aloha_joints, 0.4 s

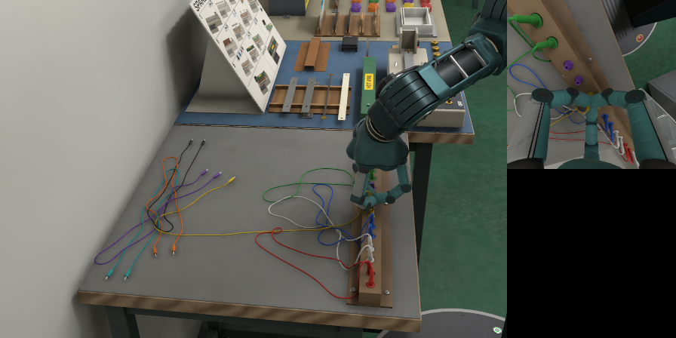R joints -47 -14 98 -38 -96 -72, 258 93 36, 1 1 -100, -49 87 0, 0, tips 0 -9 134, 4 2 134, -9 5 134. Torso joints 833. Base. Camera 289 978 677, 16 -83 -54, -99 -16 -6
[-0.826, -0.243, 1.712, -0.665, -1.680, -1.254, 0.00, 0.000, -0.009, 0.134, 0.004, 0.002, 0.134, -0.009, 0.005, 0.134, 0.833, 0.000, 0.000, 0.000]

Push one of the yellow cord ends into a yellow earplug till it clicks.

[-0.823, -0.256, 1.754, -0.664, -1.709, -1.279, 0.00, 0.000, -0.004, 0.133, 0.000, 0.000, 0.130, 0.000, 0.000, 0.130, 0.833, 0.000, 0.000, 0.000]
